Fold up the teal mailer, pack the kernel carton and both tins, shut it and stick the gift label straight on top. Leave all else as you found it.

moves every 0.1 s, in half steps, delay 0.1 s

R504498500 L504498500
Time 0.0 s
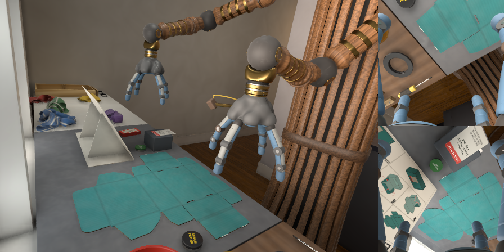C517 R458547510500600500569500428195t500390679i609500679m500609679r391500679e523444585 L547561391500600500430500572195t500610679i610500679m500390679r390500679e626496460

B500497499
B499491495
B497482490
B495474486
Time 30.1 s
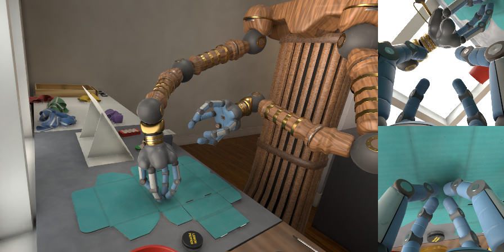C517 R492609408522597491596477482018t500482678i519500679m500519679r481500679e496512513 L520557431423534446527594519069t500545679i544500679m500456679r456500679e633545385

L576556556508498488500e520526522
Rt500485506 L576556554508498488500
L574558554508498488500
L568562552508498488500
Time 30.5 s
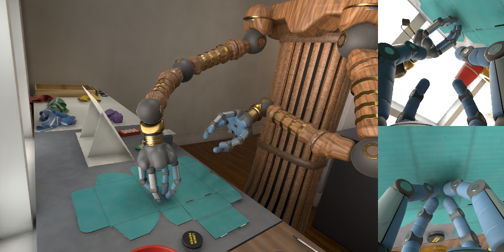C517 R492609408522597491596477482017t500483678i519500679m500519679r481500679e496512513 L534568442425542448534591524069t500545679i544500679m500456679r456500679e638549389

L550576538512500482500
Rt500485507 L528592522516500478500
L506602506518500474500
L492598494516500474500
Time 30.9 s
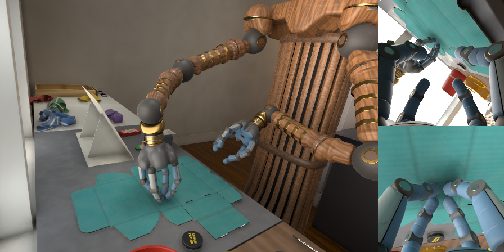C517 R492609408522597491596477482018t500482677i519500679m500519679r481500679e496512513 L547586451431555452545583532069t500545679i544500679m500456679r456500679e643553393

L488568490512500484500
L490536492506500494500
L494518496
Rt500484507 L494512496
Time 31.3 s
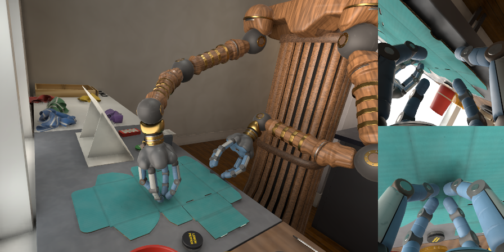C517 R492609408522597491596477482018t500482677i519500679m500519679r481500679e496512513 L545602450439566457554575538069t500545679i544500679m500456679r456500679e646555394

L490506494
L484502490
L484502488
L486502490t500503501
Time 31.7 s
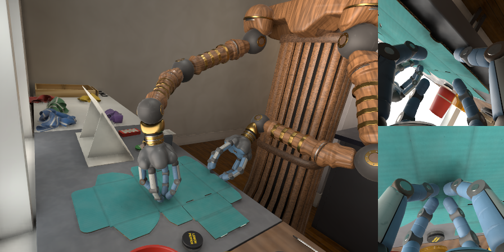C517 R492609408522597491596477482018t500482678i519500679m500519679r481500679e496512513 L543604448439567457554574539067t500543678i544500679m500456679r456500679e646554394

L488500490
Rt500484507 L492502492
L496500494494500508500t500502501
Rt500485507 L498498498488500514500
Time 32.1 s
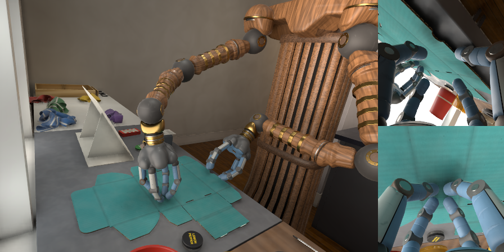C517 R492609408522597491596477483019t500481678i519500679m500519679r481500679e496512513 L542603448440568458555573539069t500545678i544500679m500456679r456500679e646554394

L500492498486500516500t500501501
L502488500488500516500t500500501
L502486500488498516500t500498501
L502484500488498518500t500496500
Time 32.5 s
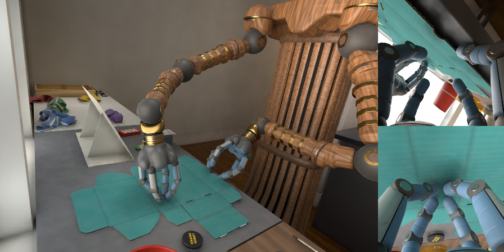C517 R492609408522597491596477482018t500482678i519500679m500519679r481500679e496512513 L543601448434559454549580534073t500549680i544500679m500456679r456500679e645554393

L502480502486500518500t500495499
L504478500486500518500t500494499
L502476500488500516500t500495499
L500476500490500514500t500496499
